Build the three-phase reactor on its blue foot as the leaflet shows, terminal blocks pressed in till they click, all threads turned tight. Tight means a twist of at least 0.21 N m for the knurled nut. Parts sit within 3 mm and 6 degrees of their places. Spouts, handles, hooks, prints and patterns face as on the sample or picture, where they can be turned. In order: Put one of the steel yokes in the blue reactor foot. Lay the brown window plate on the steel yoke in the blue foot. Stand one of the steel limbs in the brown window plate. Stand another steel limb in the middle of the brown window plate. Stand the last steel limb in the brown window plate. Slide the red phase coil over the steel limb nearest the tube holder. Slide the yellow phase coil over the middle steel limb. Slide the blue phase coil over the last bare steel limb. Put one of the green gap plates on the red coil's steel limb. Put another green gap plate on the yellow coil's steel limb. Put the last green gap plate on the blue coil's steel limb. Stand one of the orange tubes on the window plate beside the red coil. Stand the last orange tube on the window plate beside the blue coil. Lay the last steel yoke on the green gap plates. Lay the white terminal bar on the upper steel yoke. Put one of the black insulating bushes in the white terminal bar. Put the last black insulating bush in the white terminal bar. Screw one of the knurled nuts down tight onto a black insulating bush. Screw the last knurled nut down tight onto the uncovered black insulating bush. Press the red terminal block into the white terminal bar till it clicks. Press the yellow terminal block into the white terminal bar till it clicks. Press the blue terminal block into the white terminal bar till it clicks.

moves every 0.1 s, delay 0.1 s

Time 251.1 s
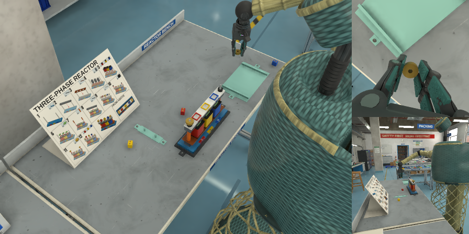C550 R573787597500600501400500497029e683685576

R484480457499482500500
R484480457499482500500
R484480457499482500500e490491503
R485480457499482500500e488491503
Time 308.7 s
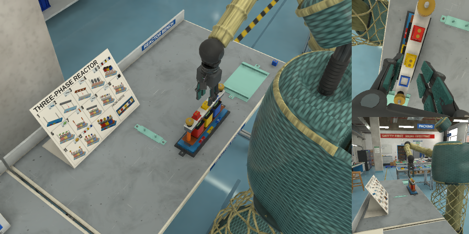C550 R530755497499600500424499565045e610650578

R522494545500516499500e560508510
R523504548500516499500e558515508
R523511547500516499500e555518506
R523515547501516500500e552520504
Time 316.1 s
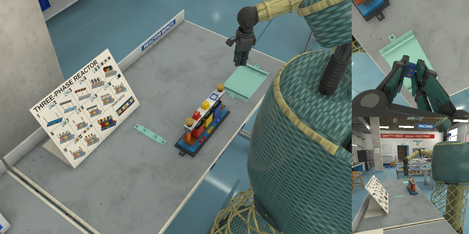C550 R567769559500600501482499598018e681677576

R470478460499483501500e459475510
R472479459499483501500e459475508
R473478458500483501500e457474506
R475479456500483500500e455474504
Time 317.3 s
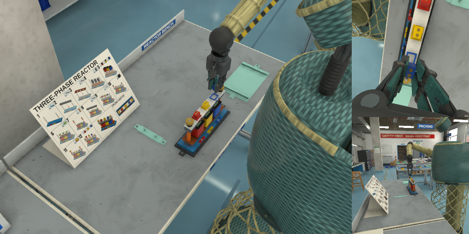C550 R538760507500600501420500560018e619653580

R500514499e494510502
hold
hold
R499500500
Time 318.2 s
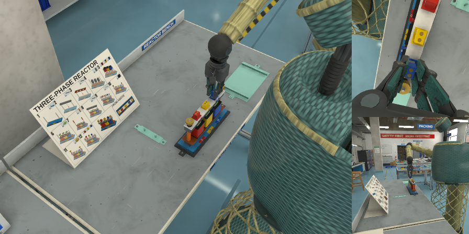C550 R537764507500600500418500557018e618655581

hold
R500501500
R500503499
R500504499
R500504499
R500504500
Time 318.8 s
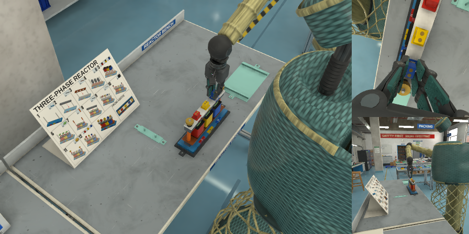C550 R537765507500600500418500557018e617656581

R500504500501500500500
R500503500
hold
hold
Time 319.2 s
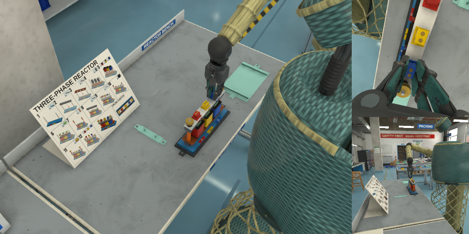C550 R537767506500600500418499557018e616656581

hold
R500503500
R500505500
R500507500
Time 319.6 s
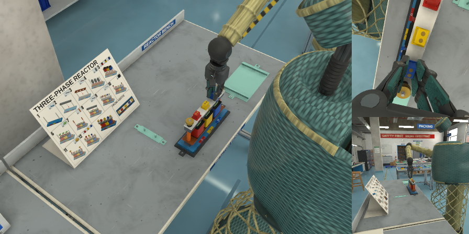C550 R537767506499600501418499557018e616656581

R500509500
R500509501
hold
R500507501
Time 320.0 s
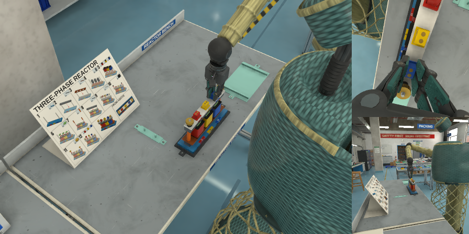C550 R537767506499600500418499557018e615656581

R500504501
R500501501
R500499501e502502501
hold
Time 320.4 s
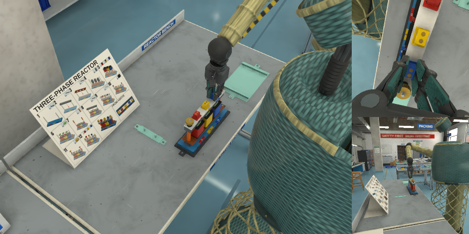C550 R537767506500600500418500557018e616656581

R500498501
hold
hold
R500500500500500500500
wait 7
R500500500500500500513
hold
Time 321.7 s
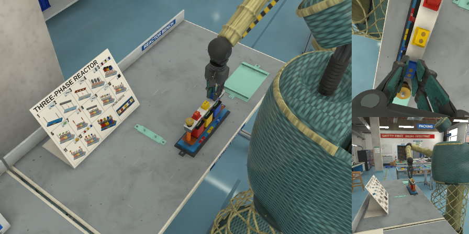C550 R537767506499600500418499557018e616657581

R500499501
hold
R500498500
R500490499
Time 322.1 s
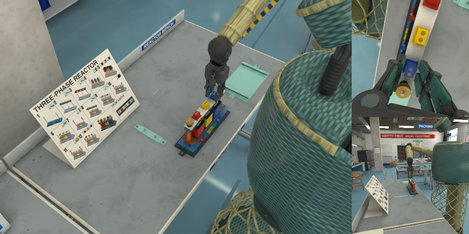C550 R538767507499600500418500557031e616656581

R500480499
R500469500e513484495
R500461500500500500540e517482494
R499457500e517481493
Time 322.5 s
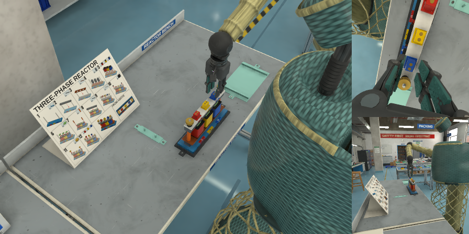C550 R538756507499600500418499557031e622650579

R499459500e515482492
R499467499e511486493
R499478499e507491496
R499490500e503496498
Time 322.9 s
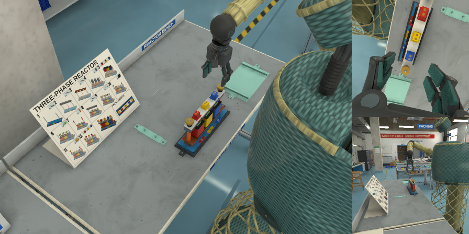C550 R538741506499600500418499557071e628644577

R500498500e500499499
Re500500500
hold
hold
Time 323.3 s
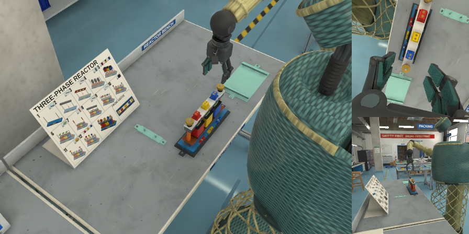C550 R538739507499600500418499557071e628643577

hold
hold
hold
hold
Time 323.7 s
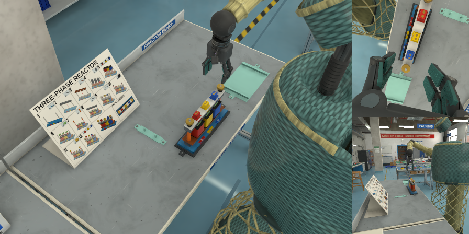C550 R538739507499600500418499557071e628643577

hold
hold
hold
hold
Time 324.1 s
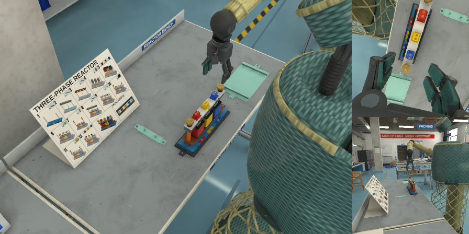C550 R538739507499600500418499557071e628643577

done
